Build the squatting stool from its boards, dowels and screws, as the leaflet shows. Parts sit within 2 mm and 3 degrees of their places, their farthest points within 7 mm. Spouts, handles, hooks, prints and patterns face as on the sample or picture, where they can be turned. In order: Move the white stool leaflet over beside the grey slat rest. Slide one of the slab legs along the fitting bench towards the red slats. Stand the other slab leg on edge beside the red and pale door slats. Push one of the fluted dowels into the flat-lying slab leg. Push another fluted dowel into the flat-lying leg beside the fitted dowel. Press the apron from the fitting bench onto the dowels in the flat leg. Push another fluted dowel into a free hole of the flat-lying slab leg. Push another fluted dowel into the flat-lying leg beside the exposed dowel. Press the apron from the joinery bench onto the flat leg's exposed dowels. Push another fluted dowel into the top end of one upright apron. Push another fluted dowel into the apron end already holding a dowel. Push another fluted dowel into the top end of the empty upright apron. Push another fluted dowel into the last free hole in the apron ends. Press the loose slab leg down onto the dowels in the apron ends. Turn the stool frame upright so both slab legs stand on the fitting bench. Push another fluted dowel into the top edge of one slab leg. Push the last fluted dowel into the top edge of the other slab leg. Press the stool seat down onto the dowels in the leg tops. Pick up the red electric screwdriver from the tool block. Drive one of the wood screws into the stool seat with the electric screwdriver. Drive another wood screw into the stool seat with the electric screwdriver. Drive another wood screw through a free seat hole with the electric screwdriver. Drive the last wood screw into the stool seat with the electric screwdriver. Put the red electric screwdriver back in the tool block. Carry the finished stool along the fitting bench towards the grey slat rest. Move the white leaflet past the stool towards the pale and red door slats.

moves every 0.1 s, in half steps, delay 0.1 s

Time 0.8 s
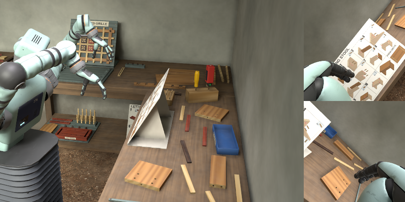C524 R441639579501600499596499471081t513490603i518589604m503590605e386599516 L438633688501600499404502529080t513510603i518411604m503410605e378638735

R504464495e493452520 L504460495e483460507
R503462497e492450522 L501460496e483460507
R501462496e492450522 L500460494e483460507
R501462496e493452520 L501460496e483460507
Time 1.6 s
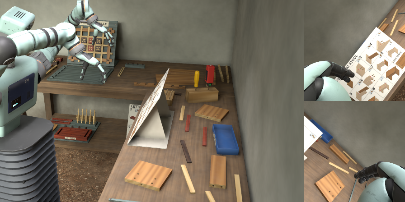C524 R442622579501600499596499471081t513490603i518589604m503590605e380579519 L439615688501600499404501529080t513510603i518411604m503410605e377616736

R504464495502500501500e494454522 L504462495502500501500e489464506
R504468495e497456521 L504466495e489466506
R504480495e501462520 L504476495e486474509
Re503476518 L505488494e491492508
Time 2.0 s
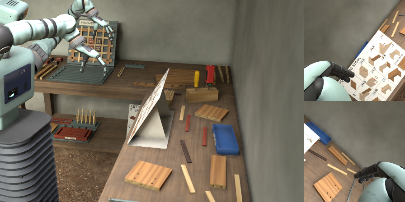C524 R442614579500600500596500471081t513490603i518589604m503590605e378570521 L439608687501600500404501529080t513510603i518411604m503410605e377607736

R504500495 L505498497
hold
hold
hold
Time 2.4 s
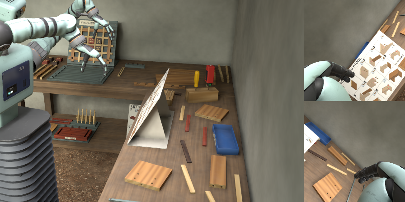C524 R443614578500600500596500471081t513490603i518589604m503590605e378567521 L440608687500600500404500529080t513510603i518411604m503410605e377605736

hold
B504500500
B515501502
L507500495500500503500 B528502504
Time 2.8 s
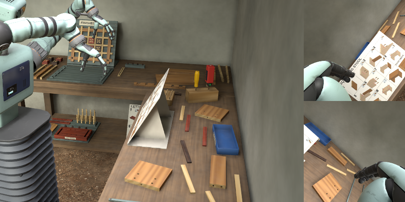C524 R443614578501600500596499471081t513490603i518589604m503590605e378567521 L440607687501600500404501529080t513510603i518411604m503410605e377605736

R518506495500500503500 B540503505
R519508493 L521504491 B549503506
B555504506
B556504506
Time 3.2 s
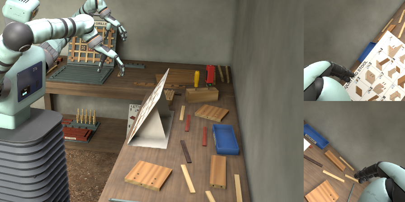C524 R464615576500600500596500473081t513490603i518589604m503590605e397568518 L459608684499600500404500527080t513510603i518411604m503410605e393604732

B553504507
B547504507
B536504505
B524503503
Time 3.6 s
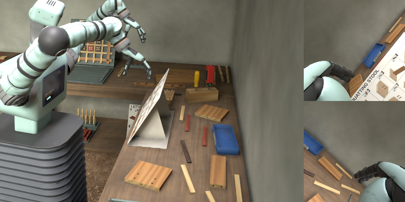C524 R488615573499600500597500475081t513490603i518589604m503590605e421566515 L480608681499600500403499526080t513510603i518411604m503410605e411606729

B511501501
hold
hold
hold
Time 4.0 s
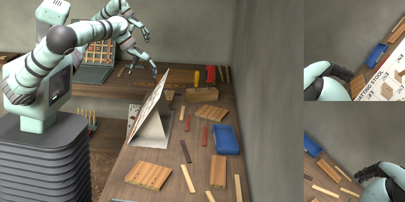C524 R491614572500600500597500475081t513490603i518589604m503590605e427566514 L483608681500600500403500525080t513510603i518411604m503410605e416606729

hold
hold
hold
hold
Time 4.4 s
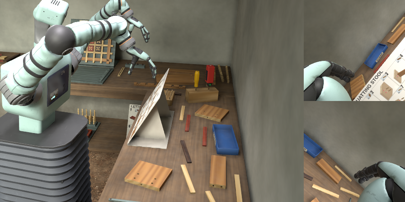C524 R491615573500600500597500475081t513490603i518589604m503590605e428567515 L484608681499600500403499525080t513510603i518411604m503410605e417606728

hold
hold
hold
L500498500
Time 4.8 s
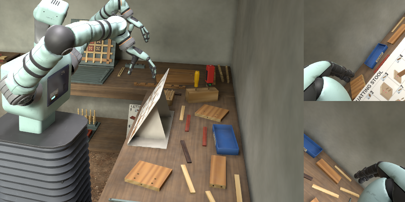C524 R491614573500600500597500475081t513490603i518589604m503590605e428566514 L483608681500600500403500525080t513510603i518411604m503410605e417606728

L503502503499498502500
L505504510496496502500e504510501
L507508514495494503500e506516502
L511512518492494506500e506516502
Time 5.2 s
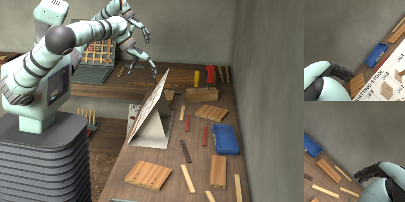C524 R491615573500600500597500475081t513490603i518589604m503590605e428567515 L485609683498600498403499523080t513510603i518411604m503410605e417607729

L514518520489492506500e511524502
L520526523488490508500e513532503
L524532521488492511500e517532502
L530538518487492512500e524536500
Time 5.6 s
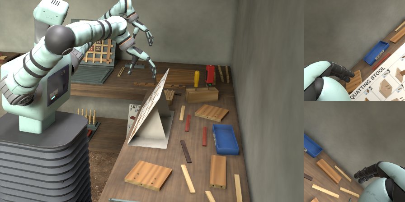C524 R491615573500600500597500475081t513490603i518589604m503590605e428567515 L489615688492599489402494517080t513510603i518411604m503410605e419612729

L534544513487492512500e532538496
L536548505487494515500e538538493
L541552493488496516500e546540490
Re502500501 L544556483490500518500e554538484
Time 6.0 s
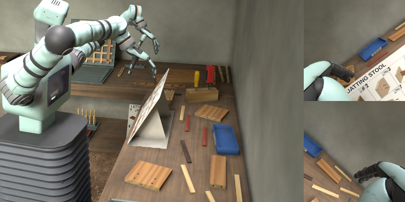C524 R491615573500600500597500475081t513490603i518589604m503590605e428567514 L497626689481596478402484514080t513510603i518411604m503410605e426620729

L546554471491502519500e559530477
L547552461494504519500e563528473
L546548450498506517500e569520467
R497498497 L544542443502508515500e570510463
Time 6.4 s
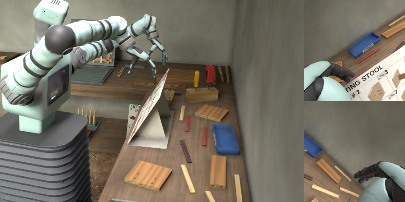C524 R491615573500600500597500475081t513490603i518589604m503590605e428566515 L507638683466590473406470517080t513510603i518411604m503410605e439627724

L541534440508508515500e568500458
L537526439511508512500e564492457
L533518441513508509500e559484456
L528510447518508507500e555478455
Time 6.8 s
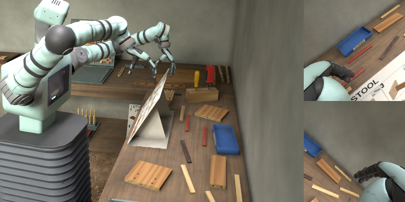C524 R491615573500600500597500475081t513490603i518589604m503590605e428566514 L517646670454587482412458521080t513510603i518411604m503410605e453627715

L524502454519508506500e549470456
L522496463519506503500e541468459
L518492470518504500500e530470465
L514490475517502499500e525472469
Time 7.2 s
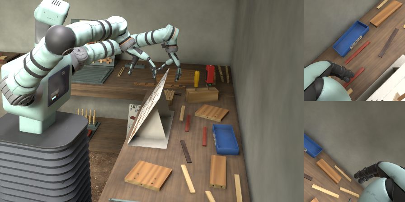C524 R491615573500600500597500475081t513490603i518589604m503590605e428567515 L523647661449586497415451519080t513510603i518411604m503410605e464620706

L510488482514502499500e523476470
L508488488511500499500e518478476
L505490491510500498500e514482481
L502490494
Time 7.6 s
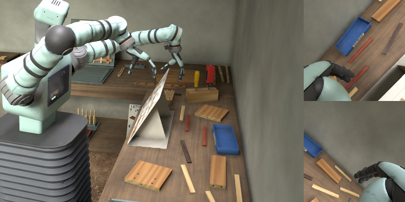C524 R491615573500600500597500475081t513490603i518589604m503590605e428566515 L526645658449586506415449514080t513510603i518411604m503410605e468614700

L500492497503500500500
hold
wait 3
L496496499
L494494498
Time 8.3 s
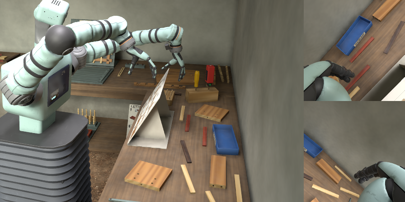C524 R491615573500600500597500475081t513490603i518589604m503590605e428566515 L526645658450586508415449513080t513510603i518411604m503410605e469612699

L494492498
hold
hold
hold
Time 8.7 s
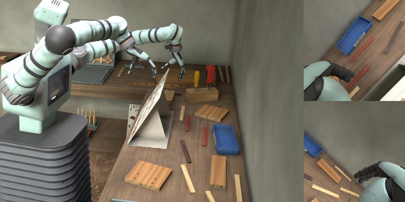C524 R491615573500600500597500475081t513490603i518589604m503590605e428566515 L526644658450586508415449513080t513510603i518411604m503410605e469612699

hold
R495502503509502502500
R492510509519504506500e506512490
R488516516531508511500e507516485
R485518524544512517500e510524477
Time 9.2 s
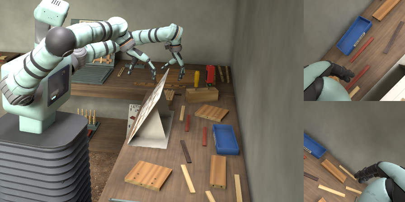C524 R490616575497599510596506473081t513490603i518589604m503590605e428567513 L526644658450586508415449513080t513510603i518411604m503410605e469612699

R482518532557518523500e509530468
R480512538570524529500e510538461
R477500541582532537500e508546454
R481486540592542546500e504550450
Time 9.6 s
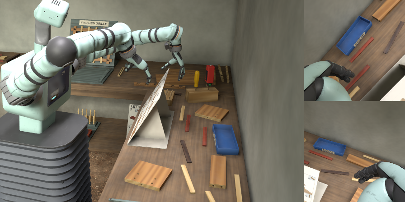C524 R486620584484582555587538469081t513490603i518589604m503590605e430573507 L526644658450586508415449513080t513510603i518411604m503410605e469612699

R491466532599552557500e499554446
R504446517607560566500e495560442
R522434493613568577500e490566441
R541430462617572588500e485570442
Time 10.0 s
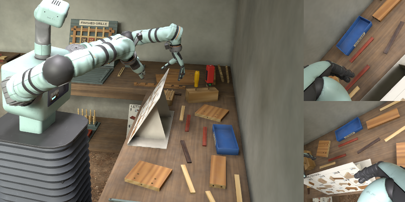C524 R486609592496512599545589491081t513490603i518589604m503590605e429584495 L526644658450586508415449513080t513510603i518411604m503410605e469612699

R560436425620574597500e476570442
R575452390622576604500
R581480358624576608500
R575514335625576609500
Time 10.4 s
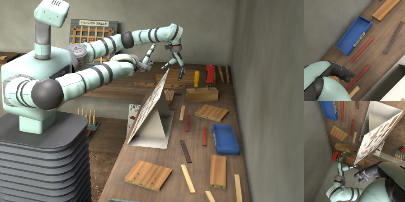C524 R503596572566455561491576565081t513490603i518589604m503590605e423598482 L526644658450586508415449513080t513510603i518411604m503410605e469612699

R561552320626576608500
R538586316623576602500
R511610323619578595500
R482626341611578589500
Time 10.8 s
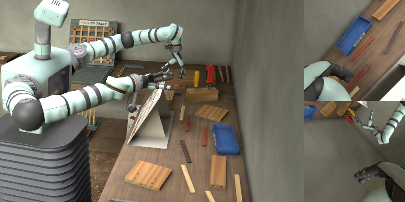C524 R517612530598509485516487598081t513490603i518589604m503590605e412609472 L526644658450586508415449513080t513510603i518411604m503410605e469612699

R456630361600578580500e447528478
R437628384590578573500e453522483 L497498500
R421618408578574566500e454514486
R416602429566568558500e457508489
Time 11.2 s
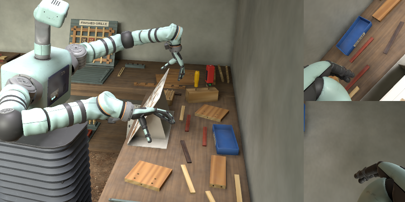C524 R505643501556578471580459544081t513490603i518589604m503590605e399615467 L526644658450586508415449513080t513510603i518411604m503410605e469612699

R414586446554562550500e464504493
R418570460541554544500e474502496
R429552472534546537500e477506496
R444536483525536529500
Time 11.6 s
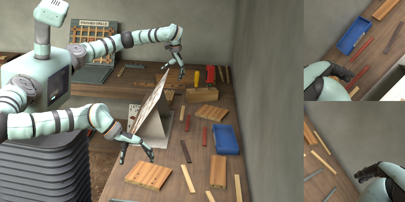C524 R486662491514599491599485492081t513490603i518589604m503590605e390616465 L526644658450586508415449513080t513510603i518411604m503410605e469612699

R458524490516524522500
R476512495508514512500
R489502498
R494498500
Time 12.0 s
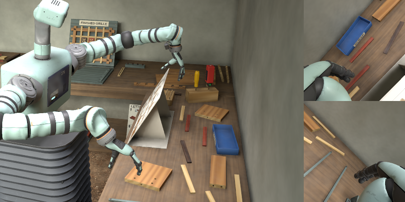C524 R478667489500600500597500475081t513490603i518589604m503590605e387615465 L526644658450586508415449513080t513510603i518411604m503410605e469612699

hold
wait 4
R497494500
hold
hold
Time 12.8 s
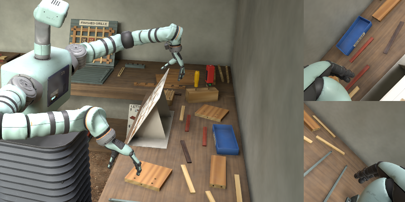C524 R478667489500600500597500475081t513490603i518589604m503590605e387615465 L526644658450586508415449513080t513510603i518411604m503410605e469612699

hold
L490508502t500495501i500505501m500505500
L482522505498500499500t500490501i500510501m500511500
L472538508t500489501i500512501m500512500
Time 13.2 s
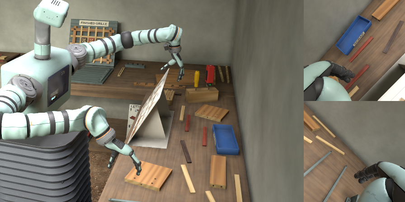C524 R478666489500600500597500475081t513490603i518589604m503590605e386615465 L525646658450586508415449513080t513508604i518414605m503413605e469613700

R497496503 L465550509t500487500i500512500m500512500
L468548506498500499500t500488500i500511500m500512500
L475538505t500489500i500511500m500512500
L479530503500500500500t500496500i500502500m500501500
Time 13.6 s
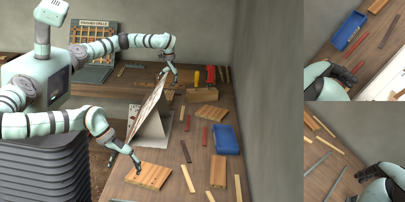C524 R478666489500600500597500475081t513490603i518589604m503590605e387615465 L518656659451587508414450514051t513493605i518429606m504429605e464616706

L483522501t501483498i500510499m500505499
L490510502t500497500i500504500m500504500
Lt500497500
Lt500496500i500504500m500502500
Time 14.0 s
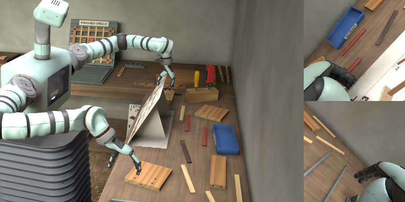C524 R478666489500600500597500475081t513490603i518589604m503590605e387615465 L516661660451587508414450514034t513483604i518437605m504435605e461618708

Lt500499500i500503500m500502500
Lt500496500i500506500m500505500
Lt500497500i500505500
Li500506500m500505500
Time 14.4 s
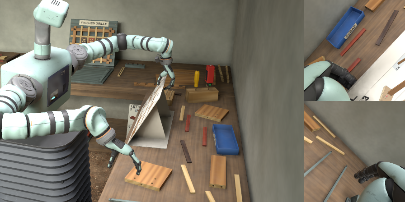C524 R478666489500600500597500475081t513490603i518589604m503590605e387615465 L516661660451587508415450514028t513481604i518441606m504438605e461618708

Lt500496500i500506500m500505500
Li500506500m500505500
Lt499496500i500506500m500505500
Lt499496500i500506500m500505500
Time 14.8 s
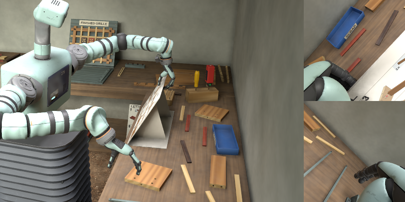C524 R478666489500600500597500475081t513490603i518589604m503590605e387615465 L516661660451587508415450514018t513477604i518448606m504444605e461618708

Lt500496500i500506500m500505500
Lt500496500i500506500m500505500
Lt500496500i500506499m500505500
Lt500496500i500504499m500505500
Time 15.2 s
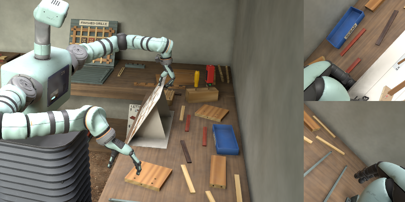C524 R478666489500600500597500475081t513490603i518589604m503590605e387615465 L516661660451587508415450514007t513472604i518455606m504450605e461618708

Lt500495500i500502499m500505500
Lt500495500m500505500
Lt501494498i499506498m500502499
Lt502480491i498516493m500506496
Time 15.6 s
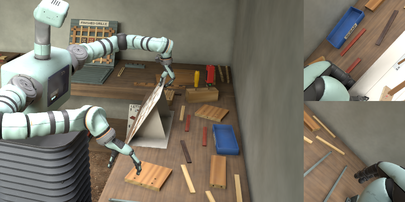C524 R478666489500600500597500475081t513490603i518589604m503590605e387615465 L516661660451587508415450514000t513468605i518456606m504455605e461618708

Lt504469481i497524486m501510493
Lt505466479i497526484m501511493
Li496527484m500511493
Lm499511494
hold
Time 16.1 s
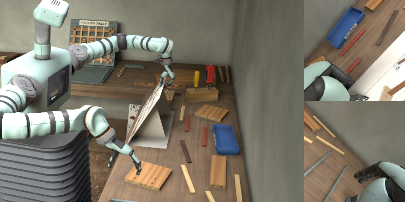C524 R478666489500600500597500475081t513490603i518589604m503590605e387615465 L516661660451587508414450514000t513466604i518458605m504457604e461618709

hold
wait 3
L499498502
hold
hold
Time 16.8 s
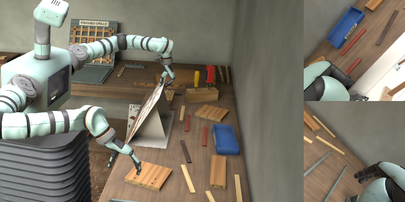C524 R478666489500600500597500475081t513490603i518589604m503590605e387615465 L516661660451587508414450514000t513467604i518458605m502457604e461618709

L497486500
L496474502
L497462500
L497450497
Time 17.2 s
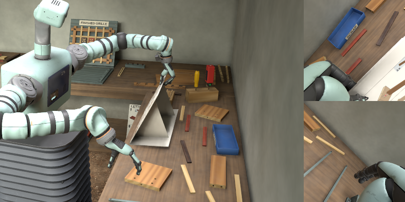C524 R478666489500600500597500475081t513490603i518589604m503590605e387615465 L516658660451587508414450514000t512467604i518458605m502457604e461617709

L497434497502502501500
L495426490502504501500t505465478
L493442459499514502500
L490464430500528500500
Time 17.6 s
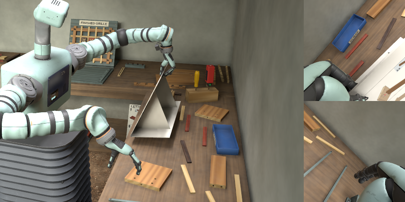C524 R478666489500600500597500475081t513490603i518589604m503590605e387615465 L515644658451587509415450516000t512467604i518458605m502457604e462611707

R498498499 L489480416500532500500
L488490410500534500500
L488492410500534500500
L487492412499534502500
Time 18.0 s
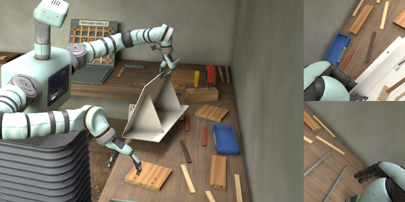C524 R478666489500600500597500475081t513490603i518589604m503590605e387615465 L514641639455587522422450537000t512467604i518458605m502457604e470611697

L484494412499534502500e538516435
L486494416500532500500
L489494421500530500500
L490494430500526500500
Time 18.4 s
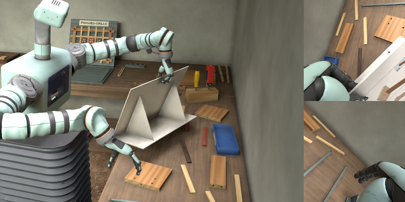C524 R478666489500600500597500475081t513490603i518589604m503590605e386615465 L511641620462586533434450556000t512467604i518458605m502457604e478612683

L490494451498518499500
L492494472498512499500
L495496490i497527483
hold
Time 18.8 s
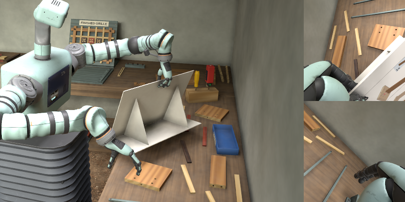C524 R478666489500600500597500475081t513490603i518589604m503590605e386615465 L510640610467587537441450564000t512467604i518458605m502457604e482613674

hold
hold
hold
hold
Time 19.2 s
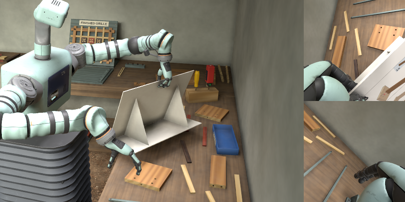C524 R478666489500600500597500475081t513490603i518589604m503590605e386615465 L510641610466587537441450564000t512467604i517458605m502457604e482613673

B501497499
B503488495
L498496499502500501500 B506476489
B509463484
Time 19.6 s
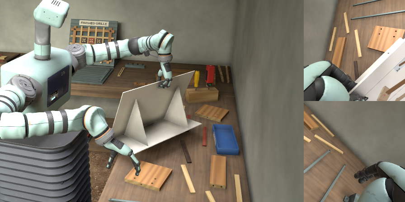C524 R477666486500600499597500474081t513490603i518589604m503590605e386615462 L511641607467587536442451565000t512467604i517458605m502457604e482613670

B511453480
B512446477
B513443476
B513441475
